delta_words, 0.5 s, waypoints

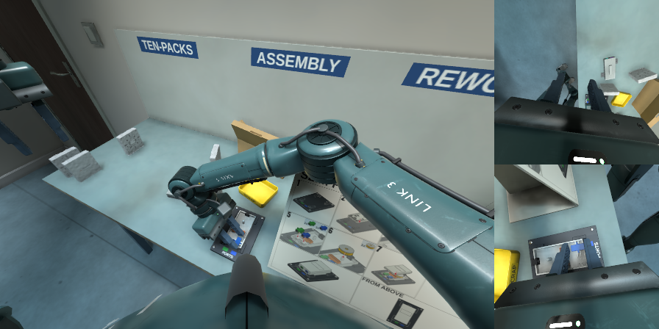R -30 482 224, 52 82 -24, -42 0 -91, 28. L -382 199 279, 1 100 1, 64 -1 77, 45. Base. Head 0 43. Camera 524, 0 68 73, 100 0 0

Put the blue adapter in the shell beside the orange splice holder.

R right 1 up 10 near 1 tipaway 3 tipleft 6 close 6 L right 0 tipaway 0 B500500500
